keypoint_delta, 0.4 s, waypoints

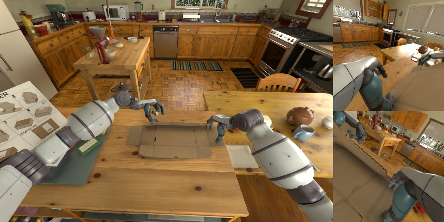R 268 623 524, -13 99 0, -22 -3 98, 81, tips 17 6 153, 29 107 155, 6 107 155. L -38 582 607, 56 77 -30, -49 1 -87, 33, tips 21 -21 138, 23 -96 140, 8 -54 93. Base. Head 9 41. Camera 647, 0 66 75, 100 0 0

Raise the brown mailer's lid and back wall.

R503527502493498508500503479t505507501i501501500m498504502 L505505494494504500497505509t505501501i500500500m500500500 B500500500
